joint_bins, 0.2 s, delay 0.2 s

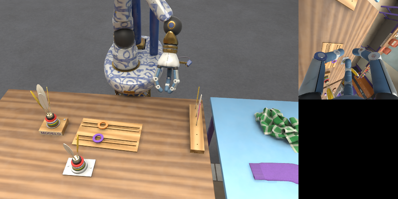R joints -14 1 33 125 -44 41 90, 421 226 248, 56 -5 -83, 81 -19 56, 25, tips 0 -20 146, 18 10 147, -18 10 146. Torso joints 571. Base. Camera 1155 207 885, -72 -5 -69, -7 100 1

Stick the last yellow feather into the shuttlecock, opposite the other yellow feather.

107 142 138 118 118 148 178 45 128 128 128 128 128 128 128 128 128 128 128 128 128
